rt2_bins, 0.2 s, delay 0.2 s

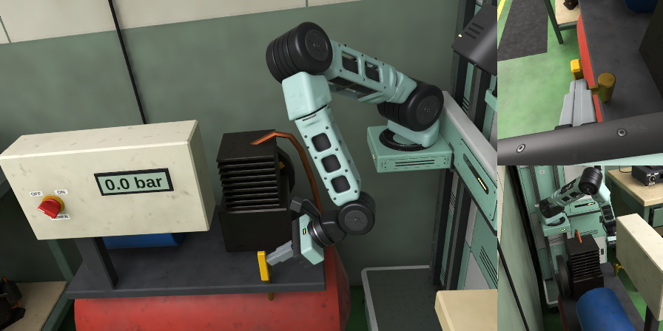R 576 188 675, 84 -2 -55, 1 -100 6, 0. Camera 482 916 1366, 14 -85 -51, -99 -8 -13

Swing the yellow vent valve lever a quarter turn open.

0 121 128 131 128 128 128 255
